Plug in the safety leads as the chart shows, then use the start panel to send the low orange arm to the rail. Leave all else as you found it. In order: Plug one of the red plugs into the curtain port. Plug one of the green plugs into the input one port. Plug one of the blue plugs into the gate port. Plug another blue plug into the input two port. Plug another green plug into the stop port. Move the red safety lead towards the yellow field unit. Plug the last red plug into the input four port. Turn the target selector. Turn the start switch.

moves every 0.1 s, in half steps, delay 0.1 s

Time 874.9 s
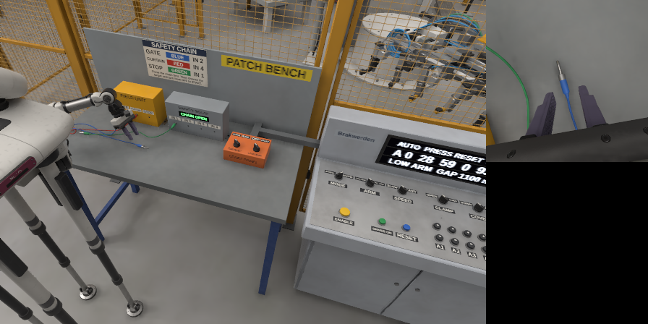C544 R372754556538591482458500409035e265721540

hold
R506512502500498500515
R514526505
R521540505501496498500e508512506
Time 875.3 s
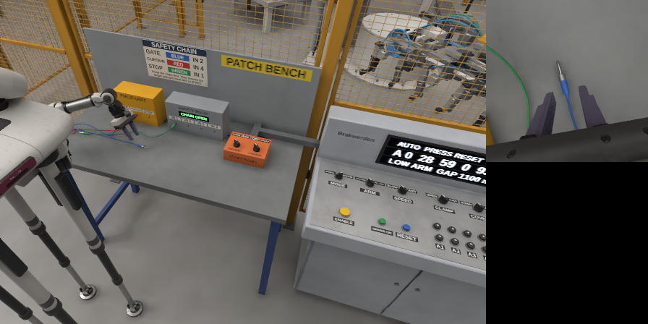C544 R373756556538591482459500409035e266723541

R521544505501496498500
R516544501500496500500
R511540502
R504536501
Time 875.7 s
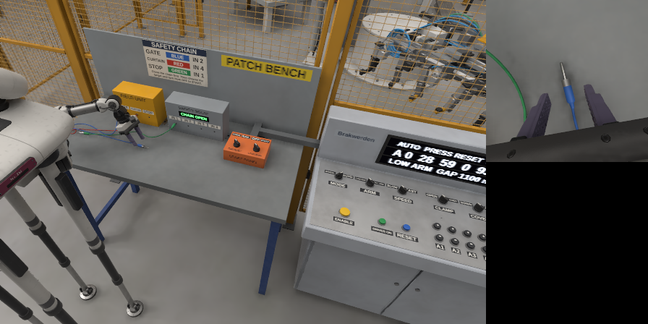C544 R376765557539591483461500408050e268726542

R500530500
R500518500
hold
R500500500
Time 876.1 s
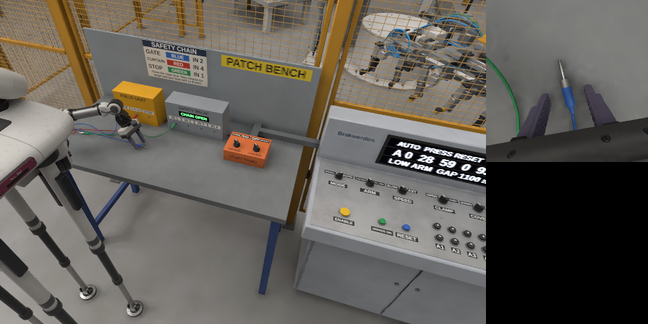C544 R377769557539591484461500408050e268729541

hold
hold
hold
hold
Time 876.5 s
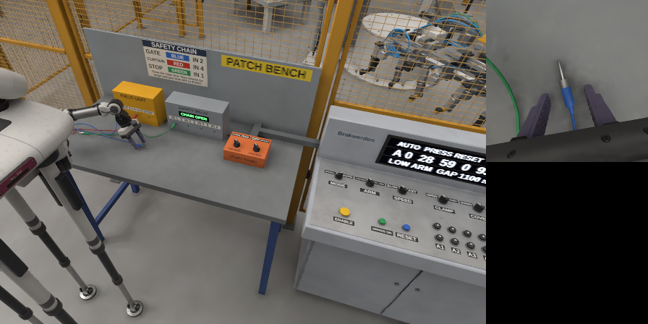C544 R376769557539591484461500408050e268729541

hold
hold
hold
hold
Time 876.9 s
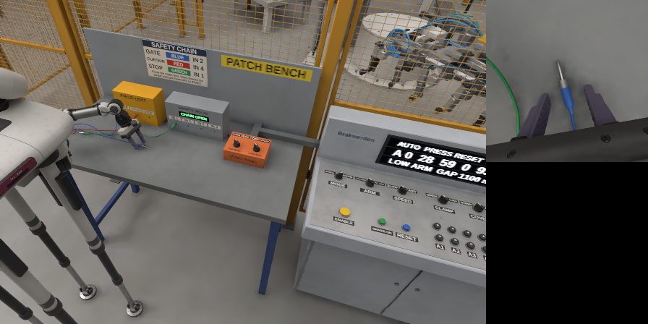C544 R376769557539591484461500408050e268729541

hold
hold
R497500501500500500460
R496500502500500500460
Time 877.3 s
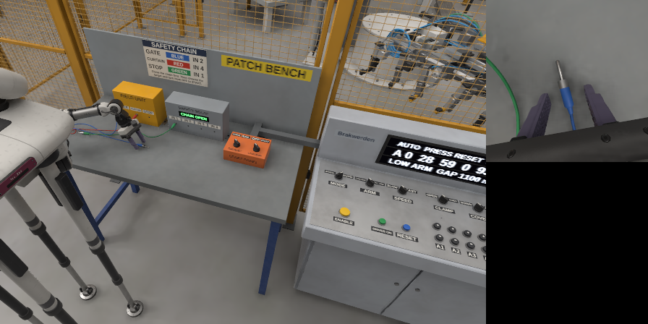C544 R376769557539591484461500408050e268729541

R496500502500500500460
R499498502
R501482498500500500466
R504462498e505478506
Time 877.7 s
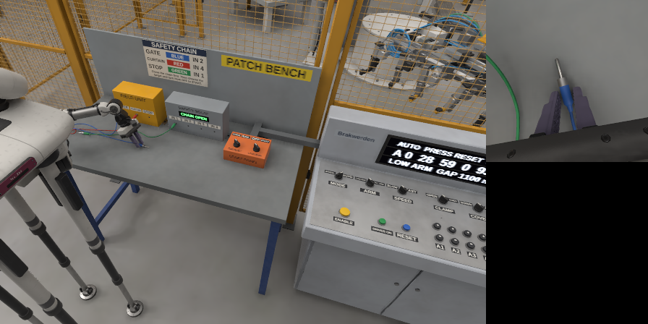C544 R376768557539591484461500408014e267728541

R506438499500498500500e506462509
R507422500500494500500e509454511
R523420501500480500500e516450516
R541428504500464500500e524444521
